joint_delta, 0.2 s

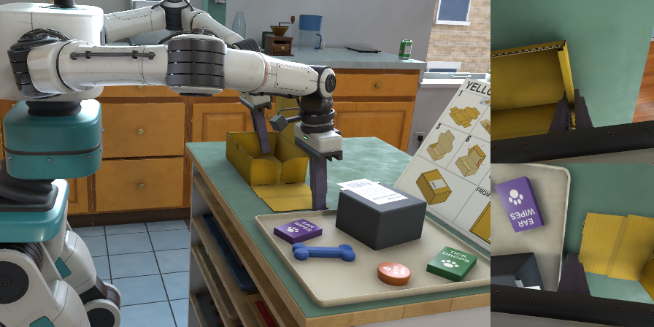R joints 100 41 -109 80 -85 74 -146, 576 -269 14, 14 0 -99, -7 100 -1, 0. L joints 105 23 -111 90 -91 70 -108, 552 97 27, 26 2 -96, -8 100 0, 9. Torso joints 336. Base. Camera 187 -1207 433, 22 92 -32, 97 -22 6

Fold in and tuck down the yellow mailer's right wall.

R501499505499509502496501 L496499497499498497502497 B500500500
